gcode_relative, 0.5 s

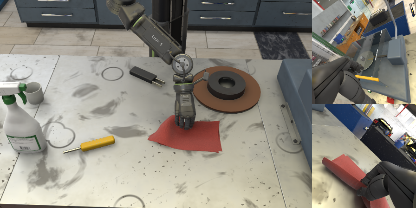R 502 -519 36, 6 0 -100, 76 -64 5, 0, tips 12 30 105, 18 41 105, 3 42 106, -11 38 102, -23 40 92. L 568 -30 399, 0 0 -100, -100 0 0, 81, tips 13 10 103, 18 -89 104, 3 -90 105, -11 -90 102, -24 -88 86. Camera 939 -1079 827, -52 49 -70, 68 73 0

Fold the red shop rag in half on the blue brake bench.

T1 G91 G1 X19.9 Y11.8 Z23.5 A-0.1 B6.8 C-2.9 S0.0
